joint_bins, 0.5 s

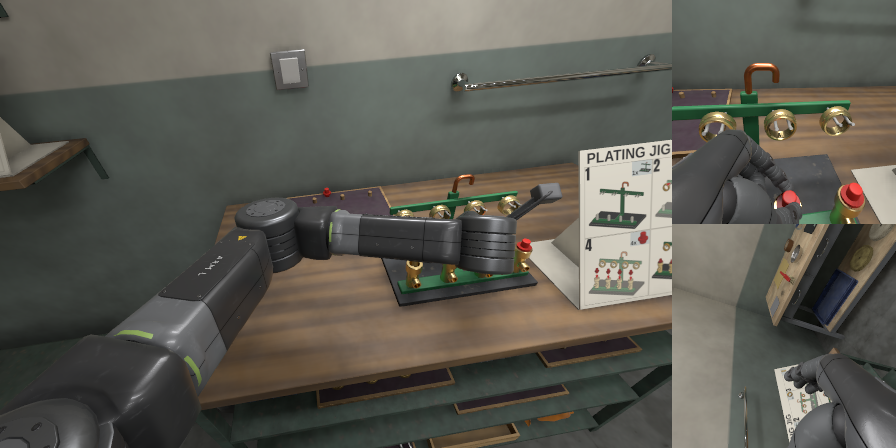R joints 29 135 26 131 -100 56 14, 409 -260 1339, 91 40 10, 40 -81 -43, 96, tips 15 -12 123, 21 106 124, 4 106 125, -13 107 122, -28 104 102. L joints 86 23 -82 98 28 -87 135, 622 36 924, 49 -41 -77, -66 -75 -2, 2, tips 16 -34 124, 16 -57 125, 7 -45 63, -10 -42 56, -22 -42 51. Torso joints 219. Base. Head 33 32. Camera 124 47 1318, 64 46 -61, 54 -84 -6

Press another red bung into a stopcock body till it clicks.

128 128 128 128 128 128 128 255 128 128 128 128 128 128 128 128 128 128 128 128 128 128 128 123 128 126 127 123 131 130 1 128 128 128 128 128 128 128 128 128 128 128 128 128 128 128 128 128 128 128 128 128
